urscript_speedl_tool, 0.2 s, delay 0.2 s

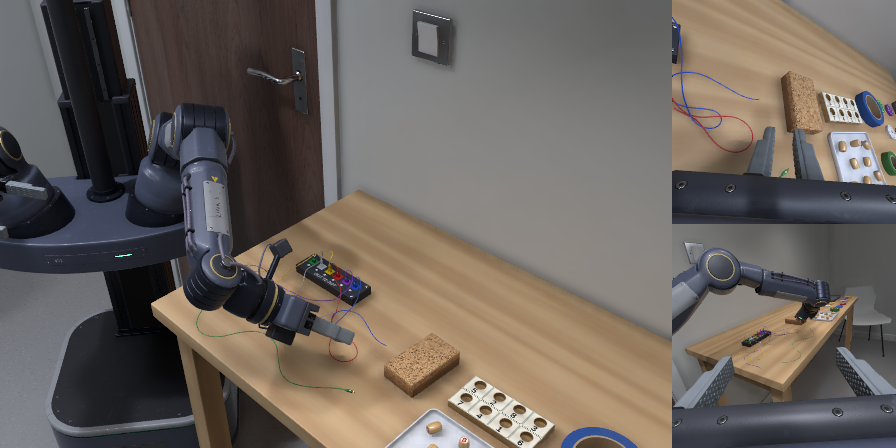R -559 651 1034, 97 7 -22, -22 1 -98, 110. L -15 771 839, 83 56 6, 41 -52 -75, 19. Camera 840, -2 56 83, 100 3 0

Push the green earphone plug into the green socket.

speedl(in_tool([0.000, 0.000, 0.000, 0.00, 0.00, 0.00]), a=5) # right
rq_move(0) # right
speedl(in_tool([-0.061, 0.056, 0.033, -0.58, 0.04, 1.41]), a=5) # left
rq_move(212) # left
